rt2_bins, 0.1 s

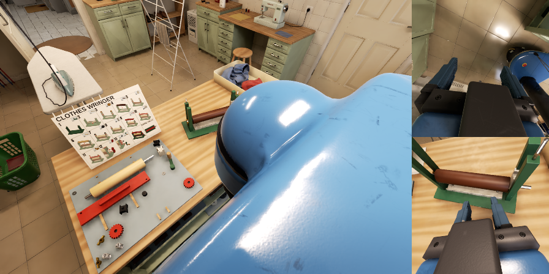R 353 -714 984, 74 -19 -64, -23 -97 2, 44. L 321 669 842, 0 0 -100, 0 -100 0, 94. Base. Head -55 51. Camera 74 -63 1627, 36 -52 -77, -82 -57 0

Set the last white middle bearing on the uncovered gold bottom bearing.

0 132 141 126 127 128 141 136 128 128 128 128 128 128 0 128 128 128 128 128
